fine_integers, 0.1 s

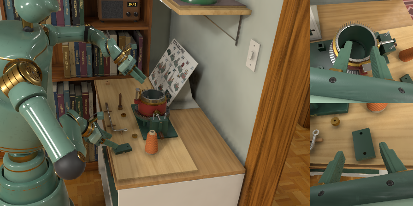R 381 -121 69, 75 19 -63, 24 -97 -1, 64. L 547 118 240, 71 -28 -64, -37 -93 0, 35. Base. Camera 282 -1269 882, 20 85 -48, 98 -20 6
38122,-12094,6917,-27197,-3318,-12918,6413,54682,11754,24045,26620,-5127,12421,3456,0,0,0

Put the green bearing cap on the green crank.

38331,-12028,6327,-27241,-3340,-12883,6412,54702,11750,24059,26619,-5125,12419,3456,0,1,2
